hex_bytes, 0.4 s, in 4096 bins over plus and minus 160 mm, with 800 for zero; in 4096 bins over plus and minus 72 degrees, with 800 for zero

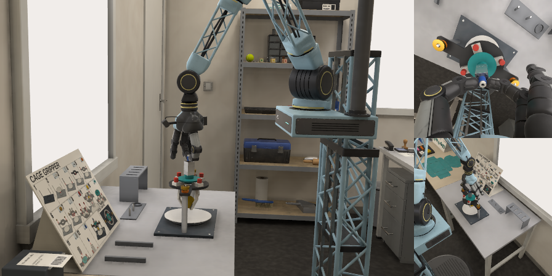R -51 341 1673, 4 100 3, -39 -2 92, 12, tips 0 -20 157, 30 100 175, 0 15 160, -30 99 175. Base. Camera 574, 0 15 99, 100 -3 0

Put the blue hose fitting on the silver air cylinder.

8027FF7DC800800800CF480077D8048008A97988008897F88008A9798800800800
